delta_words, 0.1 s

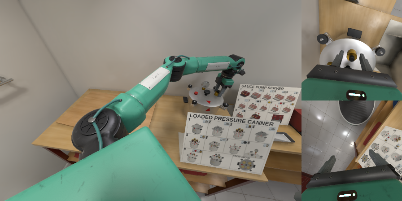R 367 309 -25, 0 100 0, -54 0 84, 110. L 465 422 561, 0 100 -1, -9 -1 -100, 52. Base. Head 57 41. Camera 1454, 0 66 75, 100 0 0

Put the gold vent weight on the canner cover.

R right 0 L up 8 tipaway 0 B500500500 E500500
